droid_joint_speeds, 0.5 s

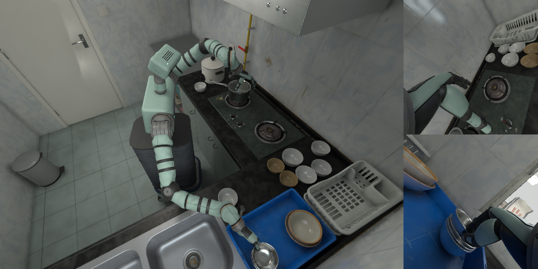R joints 7 61 12 73 17 -47 74, 472 -751 78, 31 -41 -86, 52 -68 52, 0, tips 14 34 104, 19 41 105, 4 41 105. L joints 128 38 -79 83 119 -104 105, 530 -25 403, 0 0 -100, -100 0 0, 81, tips 13 10 103, 18 -89 104, 3 -90 105. Torso joints 224. Base. Camera 270 -891 1061, 0 64 -77, 100 -5 -5

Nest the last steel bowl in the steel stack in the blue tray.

[0.01, -0.01, -0.01, -0.02, -0.02, 0.02, 0.00, 1.00, -0.008, -0.036, 0.019, 0.005, 0.024, 0.013, 0.000, 0.012, 0.007, 0.00, 0.00, 0.00, 0.00, 0.00, 0.00, 0.00, 0.00, 0.000, 0.000, 0.000, 0.000, 0.000, 0.000, 0.000, 0.000, 0.000, 0.000, 0.000, 0.000, 0.000]
